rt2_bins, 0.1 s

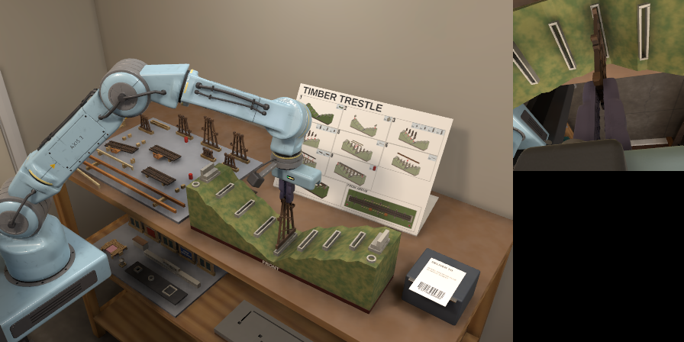R 438 -476 168, -1 1 -100, 6 -100 -1, 5. Base. Camera -320 -1016 851, 64 53 -55, 63 -78 -2

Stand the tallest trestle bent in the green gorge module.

0 128 128 126 128 128 128 255 128 128 128
